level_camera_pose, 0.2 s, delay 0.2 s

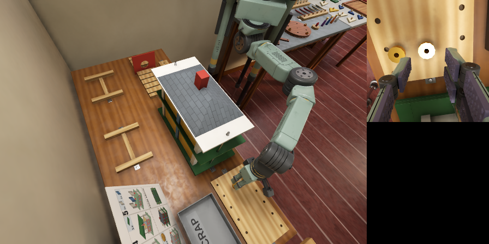R 286 693 175, -4 100 -2, -94 -4 -34, 44. Base. Camera 771, 6 84 54, 100 -7 0
R572673294496600498406496466044 B500500500

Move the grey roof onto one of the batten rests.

R572648294490599494401490495044
